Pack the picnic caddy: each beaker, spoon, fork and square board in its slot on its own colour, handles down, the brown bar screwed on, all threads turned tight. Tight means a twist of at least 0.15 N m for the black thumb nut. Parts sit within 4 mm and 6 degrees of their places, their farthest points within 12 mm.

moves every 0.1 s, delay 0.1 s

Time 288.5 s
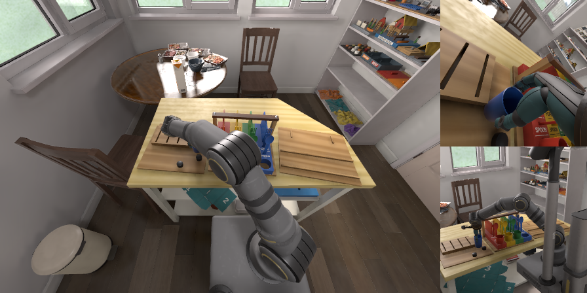C551 R468643373500600500557500582057t513503605i518574606m504573605e504565296 E500552

Rt500503500i500496500m500495500
Rt500503500i500496500m500495500
Rt500499500i500495500m499500500
Ri500495500m500501500
Ri500500499m500499500
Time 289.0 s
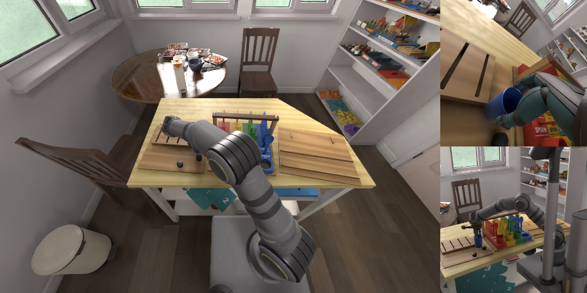C551 R468643373500600500557500582050t513505605i518568606m503568605e504565296 E500552

Rt500506500i500499500m500498500
Rt500511500i500497500m500496500
Rt501513499i500494499m500496499
Rt501511499
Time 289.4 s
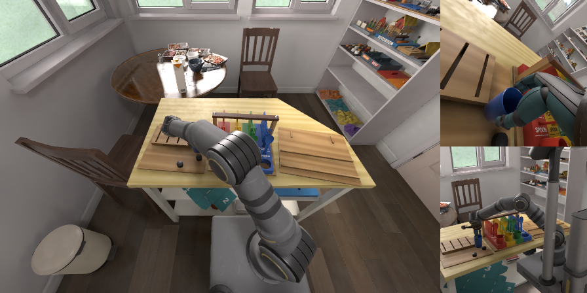C551 R468643373500600500557500582048t513507605i518568606m503568606e504565296 E500552

Rt501511499i499492499m500494499
hold
hold
hold
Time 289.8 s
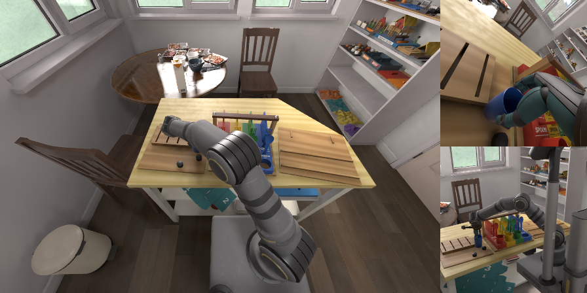C551 R468643373500600500557500582047t513507604i517567605m503567605e504565296 E500552

R501498500
R501494500
R501489500
R503480500500500501500
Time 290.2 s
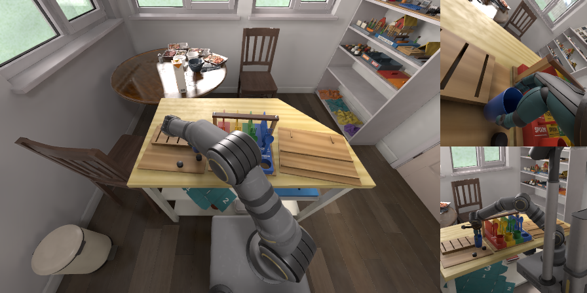C551 R468641372500600500557500582047t513507604i517567605m503567605e505565296 E500552

R505471499499501503500
R511463496496501507500
R517459492494502511500
R523457489492502515500
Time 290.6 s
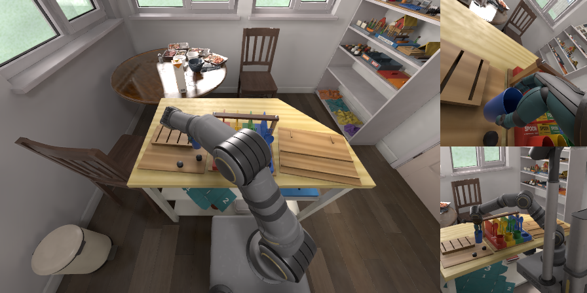C551 R470632372496600498557505582047t513507604i517567605m503567605e508562294 E500552

R526457485491503518500
R530456483490503519500t499512499
R533455480490504518500
R538455479491505516500
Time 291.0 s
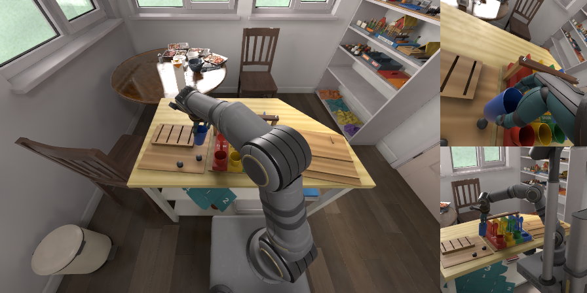C551 R479616365473595487557527578047t512507604i517567605m503567605e523551285 E500552

R542457478493505512500
R548465478495506507500
R553475479496507503500
R558489480497508498500
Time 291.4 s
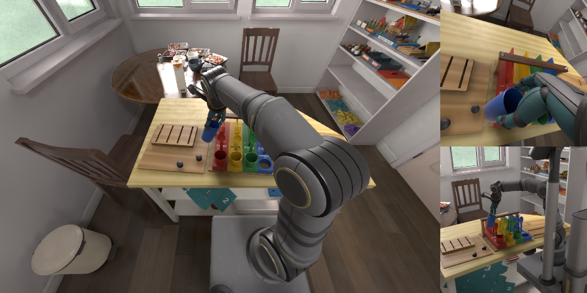C551 R494603358461591483558538572047t512507604i517566605m503567605e532547274 E500552

R560501482499508494500
R562511483501508490500
R562515485502508488500
R562517486503507485500
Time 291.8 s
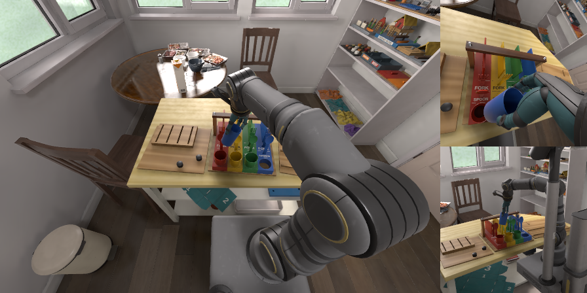C551 R514605352468594487568532566047t512507604i517566605m503567605e537545264 E500552

R562517487504507484500
R562518487505507482500t501511500
R560520488506507481500
R553528490506506482500
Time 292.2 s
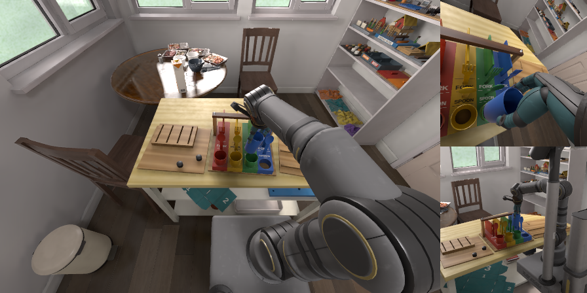C551 R536611348486599494578515561047t512506604i517566605m503567605e539545257 E500552

R542536492505505485500
R527538495504503490500
R514534497
R506523500
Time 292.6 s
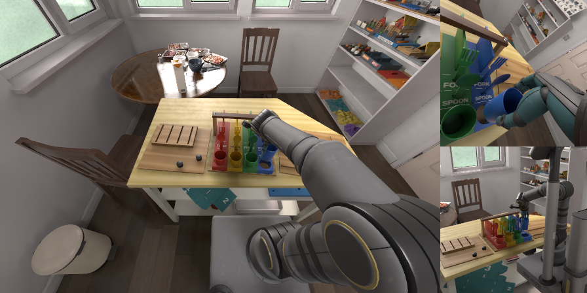C551 R547623346499600500582501558047t512506605i517566605m503567605e538545257 E500552

R502513501
hold
hold
hold
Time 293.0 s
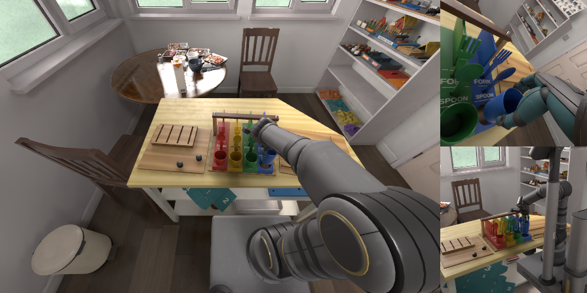C551 R548627346500600500582500558047t512506605i517566605m503567605e538545259 E500552

R500504501499500500500
R501510501
R501518501
R501523501499500500500
R500524501499500500500
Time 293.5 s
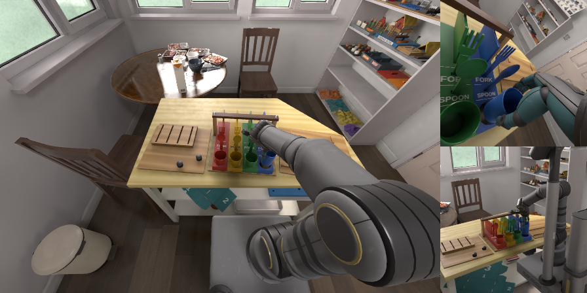C551 R548632346500600499582501558047t512506605i517566605m503567605e538545262 E500552

R500523501
R500521501
R501519500t502512500i500494500
R501514500
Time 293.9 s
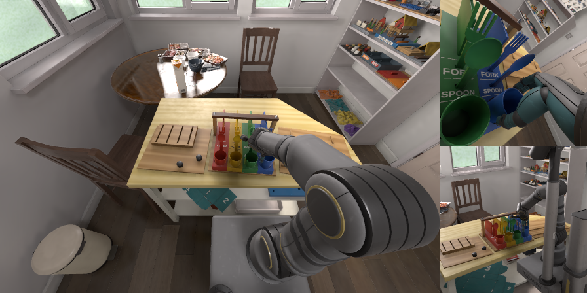C551 R548639346500600498582501558047t512506605i517566605m503567605e537545267 E500552

R501509501
R501505501
hold
hold
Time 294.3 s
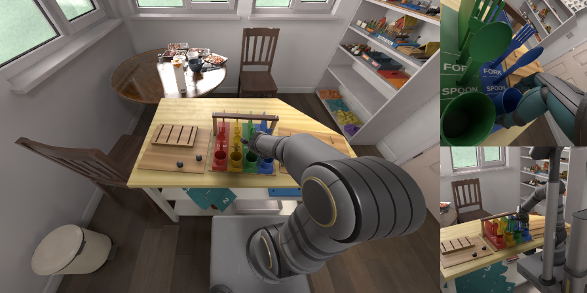C551 R548642346500600498582501558047t514507605i518567606m503567605e536546269 E500552

R500500500
Rt499511499i500493499
hold
Rt500506500i500497500m500497500
Rt501500500i500501500m500500501
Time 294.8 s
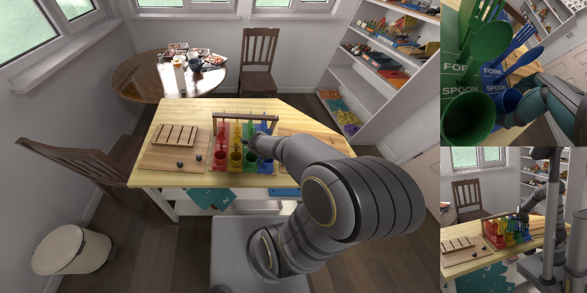C551 R548642346500600499582501558047t513506605i518566605m503567605e536546269 E500552

Rt501499500m500501500
Rt501499500i500502500m500502499
Rt500498500i500502500m500502499
Rt500497500i500503500m500503500
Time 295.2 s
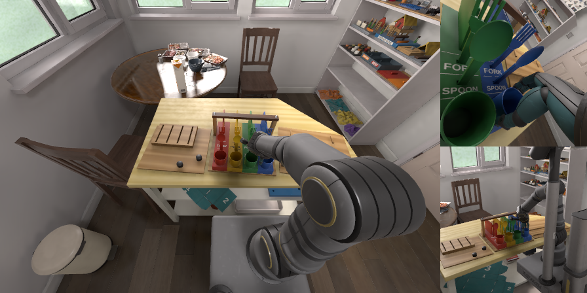C551 R548642346500600499582501558051t514504605i518569606m503569605e536546269 E500552

Rt500492500i500511500m500511500
hold
Rt499496500
Rt499501500
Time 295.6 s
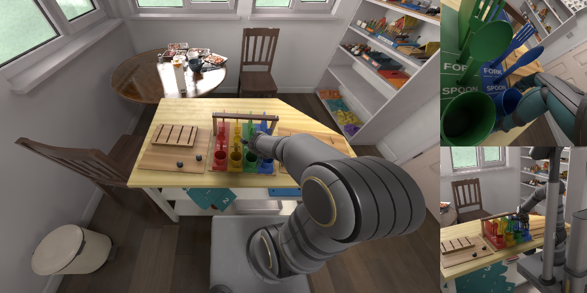C551 R548642346500600499582501558069t513497605i518579606m503579605e536546269 E500552

hold
hold
R501495501
R501489501
R501477500
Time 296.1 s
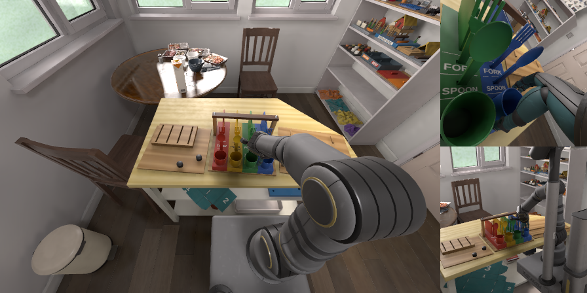C551 R548640346500600499582501558067t513499605i518579606m503580605e536545268 E500552

R500465500
R500453500
R500445501
R501441501
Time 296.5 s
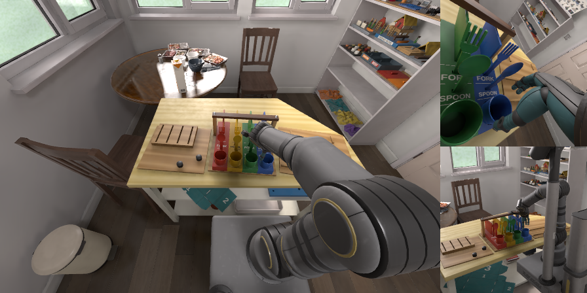C551 R548626346500600499582501558067t513499605i518579606m503580605e538545259 E500552

R500443501
R500454500
R500467500
R501482500
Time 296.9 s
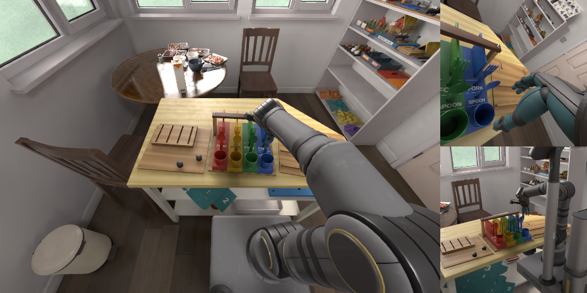C551 R548610346500600499582501558067t513499605i518579606m503580605e539546254 E500552

R501492501
hold
hold
hold
hold
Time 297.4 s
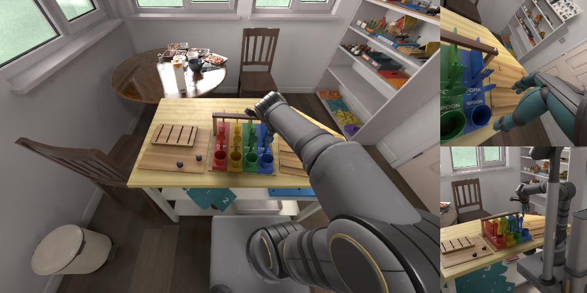C551 R548608346500600499582501558067t513499605i518579606m503580605e539546253 E500552

hold
hold
hold
R500501500
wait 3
R501499501
R501495501e502496501
R501489501e502489501
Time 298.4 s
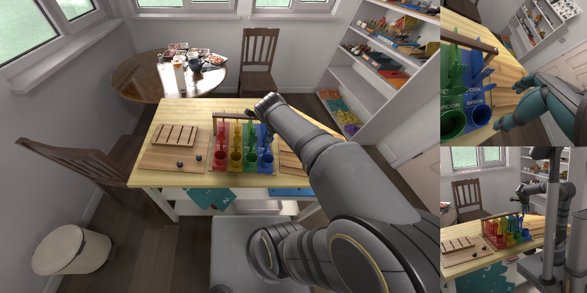C551 R548608346500600499582501558067t513499605i518579606m503580605e539546253 E500552

R500480501e501481501
R501472501e500476500
R500468501e500474499
R501470501e500474500
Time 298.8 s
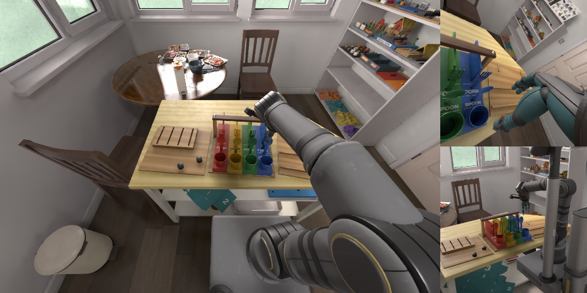C551 R551607348500600498582501558067t513499605i518579606m503580605e543545255 E500552

R500473501e500474500
R501474500e500474500
R501474500e500474500
R501474500e500474500
